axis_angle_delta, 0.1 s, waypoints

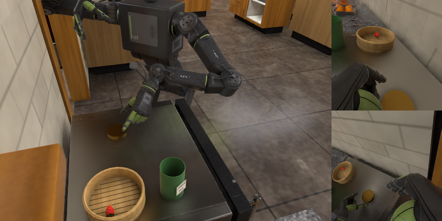R 351 -53 341, 8 78 -62, 86 -37 -36, 96, tips 15 -12 123, 21 106 124, 4 106 125, -13 107 122, -28 104 102. L 500 165 61, 44 -54 -72, -77 -64 1, 62, tips 15 7 125, 15 -97 126, 6 -43 74, -9 -41 66, -22 -40 59. Camera 1049 650 640, -70 -39 -60, -48 87 0

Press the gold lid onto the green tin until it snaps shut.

right position: -0.1 0.1 0.0; rotation: 0.14 -0.98 0.12 0.1
left position: 0.0 0.0 0.0; gripper: 6.2; thumb: 0.0 0.0 0.0; index: 0.0 -0.4 -0.1; middle: 0.0 0.0 0.0; ring: 0.0 0.0 0.0; little: 0.0 0.0 0.0
